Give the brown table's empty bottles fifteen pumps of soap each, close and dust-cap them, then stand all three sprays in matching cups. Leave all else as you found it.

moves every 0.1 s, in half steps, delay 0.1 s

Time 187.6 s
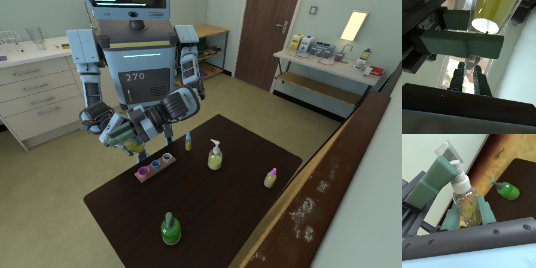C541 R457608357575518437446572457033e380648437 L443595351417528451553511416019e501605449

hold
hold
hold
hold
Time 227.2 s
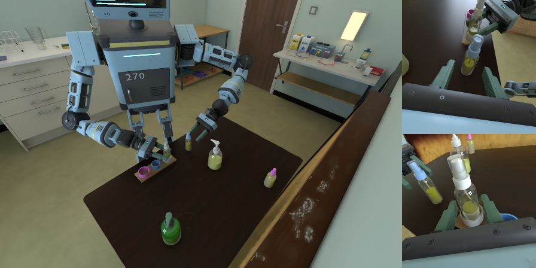C541 R472668409595529484484499401047e348649445 L502664435436553444434500575056e569597524

R431476491501504502500 L502506526502490499500
R418474478502506503500 L501510546499482498500
R407476464502508506500 L503514569499474498500
R404478453503510508500e422446488 L506514582499470498500e503470548
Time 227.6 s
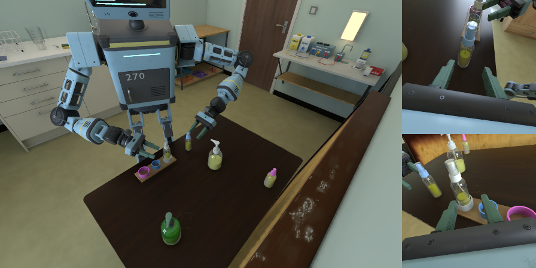C541 R454663405593532481480500402047e332643445 L502666445445553436425501566056e570592530

R398478445506512508500 L505518592499466498500e496494570
R398472441504514509500 L508520593499466498500e490504579
R404464439504514509500 L518514576497468500500e490500571
R412454438504516509500 L529506553497472500500
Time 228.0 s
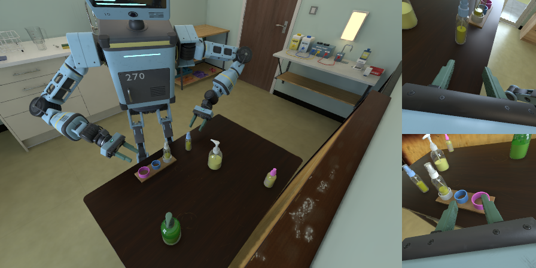C541 R432656392588539473470501404047e316628443 L505669463463552423411503545056e569591545

R422444433505518511500 L540504525500480500500
R432428433504520512500 L550496501498484501500
R436422433505520514500 L555494487497486500500
R443424435505520511500 L550492481497486500500
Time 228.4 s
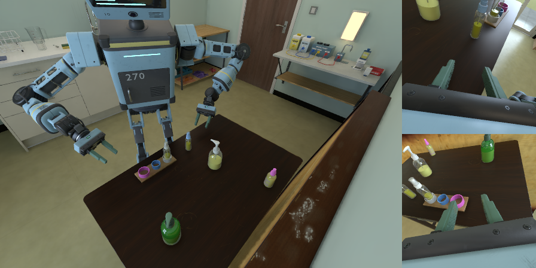C541 R417642378580548463457501410047e309616441 L515669466474551418405504532056e568588551

R459434443504520509500 L532492469496482501500
R480452455504518509500 L508494460494476502500
R511474467503514508500 L476494446494466502500
R535492480502510506500 L449496440491460501500
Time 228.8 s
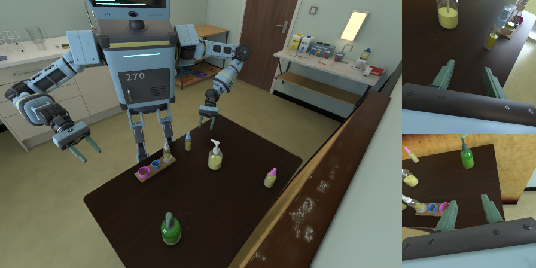C541 R412631368571554455446501416047e311614436 L517667457489547412401504514056e569593543

R552506490502508506500e551534468 L429498436488456501500e480618371
R558510495501508504500 L420498434486456501500e450648383
R555512497500506503500 L426498443487458502500e427644407
R548512497501504502500 L436498453488464504500
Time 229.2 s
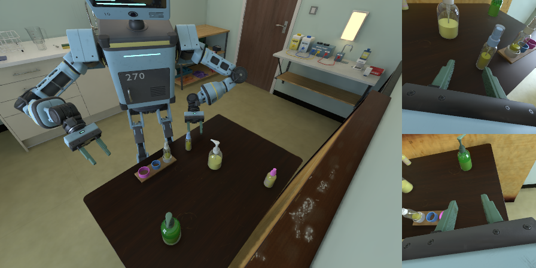C541 R424633366566557451441500419047e322621429 L501667443517539409402502482056e560621519

R533506498501504502500 L454496464491474501500
R522506499 L471498477494482499500
R510502500 L486498488
hold
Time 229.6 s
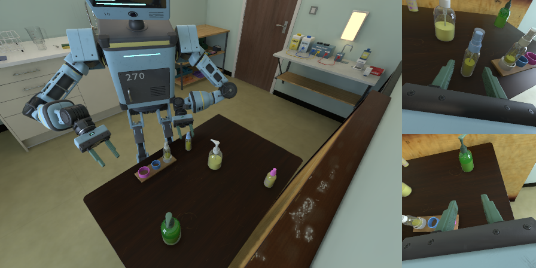C541 R429634366565558450440500420047e328624427 L493666437530535411405500468056e549633510

L500500500498500501500
hold
hold
hold
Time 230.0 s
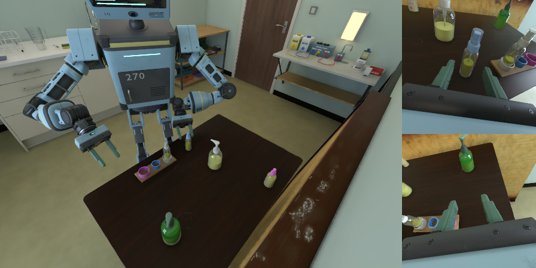C541 R429634366565557450440500420047e328624427 L493666437530534411405500468056e549633510

hold
hold
hold
hold
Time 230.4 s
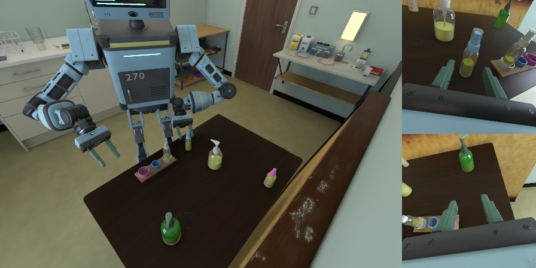C541 R429634366565557450440500420047e328624427 L493666437530534411405500468056e549633510

hold
hold
hold
hold
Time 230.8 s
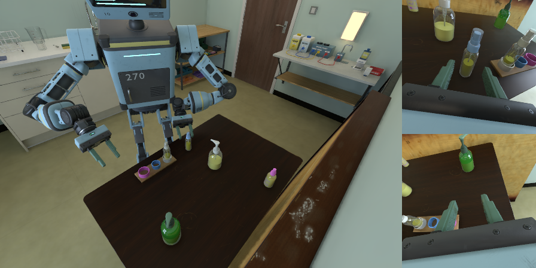C541 R429634366565557451440500420047e328624427 L493666437530534411405500468056e549633510

hold
hold
hold
hold
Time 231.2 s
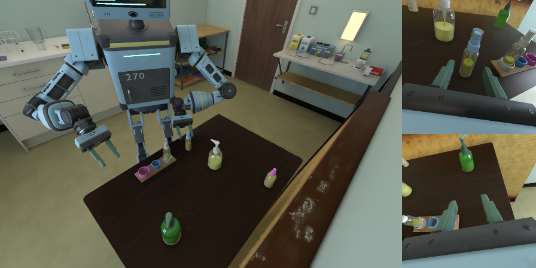C541 R429634366565557450440500420047e328624427 L494666437530534411405500468056e549633510

L504504492
L507510482
L510516470
L512520462500502500500e501492482
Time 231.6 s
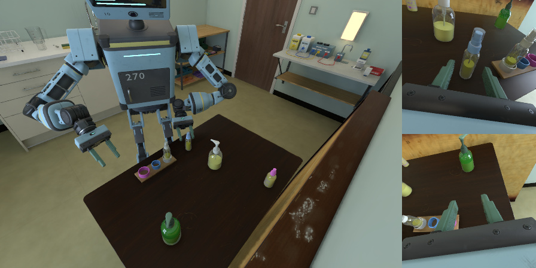C541 R429634366565557450440500420047e328624427 L495668434530534411405500468056e549633509

L513520461
L511516467
L508510477
L505504486
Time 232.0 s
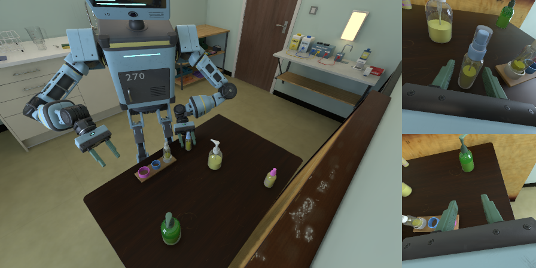C541 R429634366565558450440500420047e328624427 L497672427529534411405500469056e549632506

L501502494
hold
hold
L500500500500500500470
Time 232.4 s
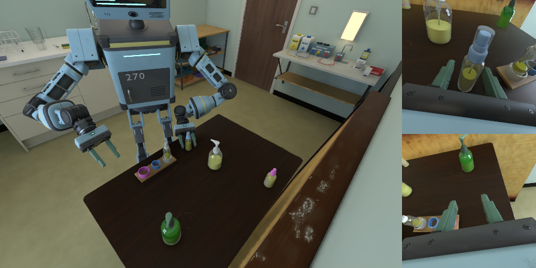C541 R429634366565557450440500420047e328624427 L498672426529534411405500469056e549632506

hold
hold
hold
hold
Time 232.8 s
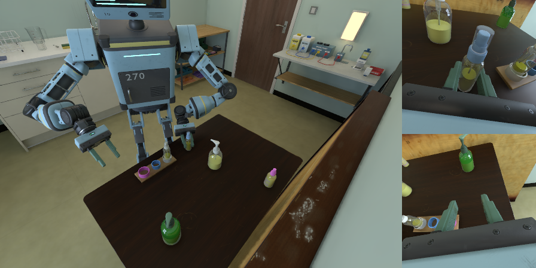C541 R429634366565557450440500420047e328624427 L498672426529534411405500469030e549632506

hold
L500500500500500500495
hold
hold
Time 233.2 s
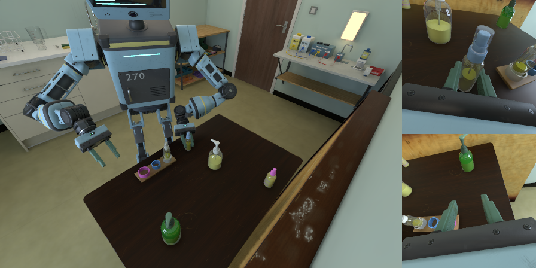C541 R429634366565557451440500420047e328624427 L498672426529534411405500469030e549632506

hold
hold
hold
hold
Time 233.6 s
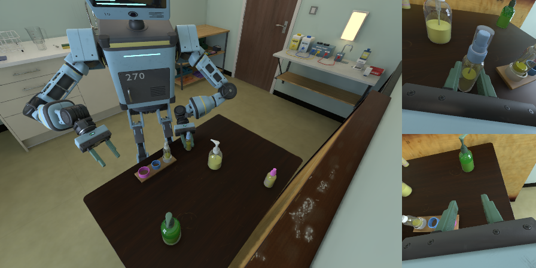C541 R429634366565557451440500420047e328624427 L498672426529534411405500469030e549632506

hold
hold
hold
hold
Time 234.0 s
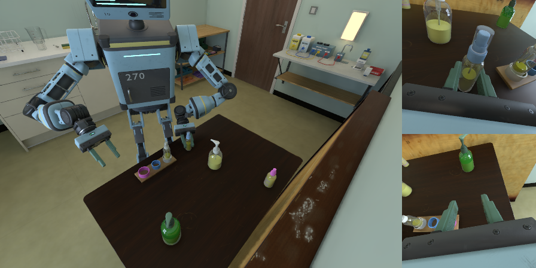C541 R429634366565557450440500420047e328624427 L498672426529534411405500469030e549632506

hold
hold
hold
hold
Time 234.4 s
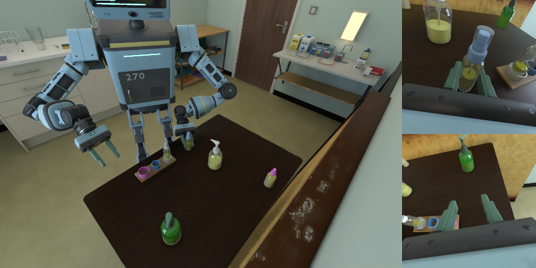C541 R429634366565557450440500420047e328624427 L498672426529534411405500469030e549632506

hold
hold
hold
hold
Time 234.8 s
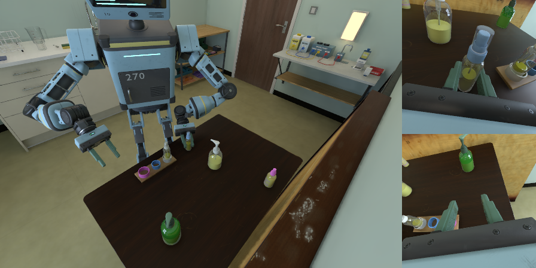C541 R429634366565557451440500420047e328624427 L498672426529534411405500469030e549632506

hold
hold
hold
hold
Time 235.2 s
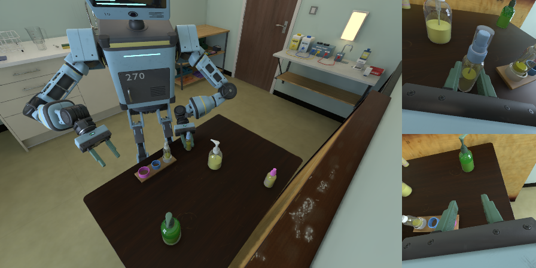C541 R429634366565557450440500420047e328624427 L498672426529534411405500469030e549632506

hold
hold
hold
hold
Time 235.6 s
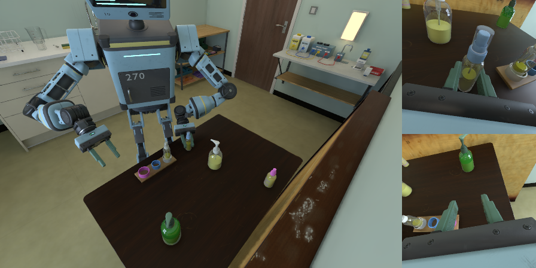C541 R429634366565557450440500420047e328624427 L498672426529534411405500469030e549632506

hold
hold
hold
hold
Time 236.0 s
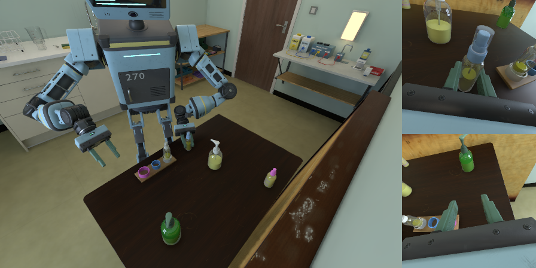C541 R429634366565557450440500420047e328624427 L498672426529534411405500469030e549632506

hold
hold
hold
hold
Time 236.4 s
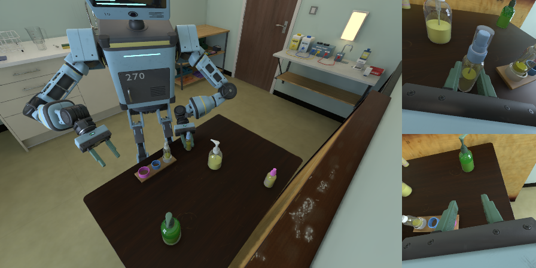C541 R429634366565557451440500420047e328624427 L498672426529534411405500469030e549632506

hold
hold
hold
L500490500
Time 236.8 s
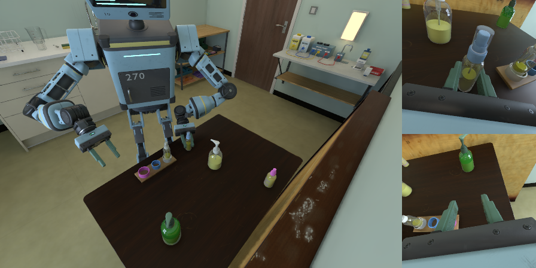C541 R429634366565557451440500420047e328624427 L498672426529534411405500469030e549632506

L499476498
L495456494e505488486
L489440488500498500500e501486474
L479420478502496499500e489490458
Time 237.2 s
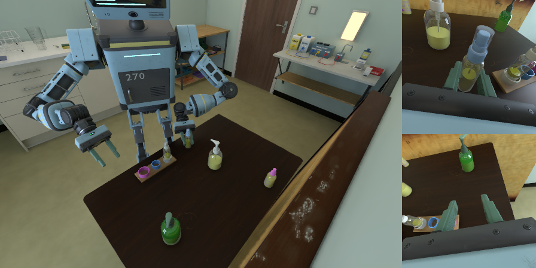C541 R429634366565558451440500420047e328624427 L497663424530534411405500468030e550629503

L470406465500494500500
L461404457500492500500e454522450
L457402452499492498500e429546457
L453408453499490498500e410554454
